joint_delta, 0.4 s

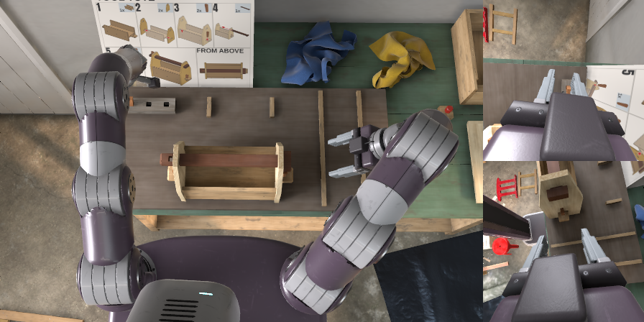R joints 37 29 29 100 -142 -55 22, 355 -268 1018, 0 63 -77, 100 -1 0, 68. L joints 3 63 -2 85 135 -40 -64, 544 314 946, 3 45 -89, 99 -13 -4, 34. Torso joints 814. Base. Camera -7 -58 2192, 29 1 -96, 1 -100 -1

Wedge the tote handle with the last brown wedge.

R500500500500499500500500 L446576485403582450547500 B500500500
